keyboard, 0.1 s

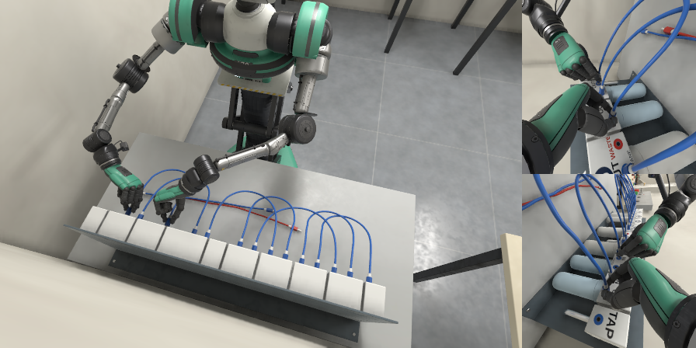R -433 816 303, -18 65 -74, 97 0 -24, 0, tips 16 38 124, 16 61 126, 6 45 62, -11 43 56, -22 42 51. L -302 816 265, -21 70 -68, 96 0 -29, 1, tips 17 -36 124, 16 -58 126, 7 -45 63, -10 -43 56, -22 -42 50. Base. Camera 1022, -2 89 45, 100 2 0

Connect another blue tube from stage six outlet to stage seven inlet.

R> a1 s1 q1 L> a1 s2 e1 x1
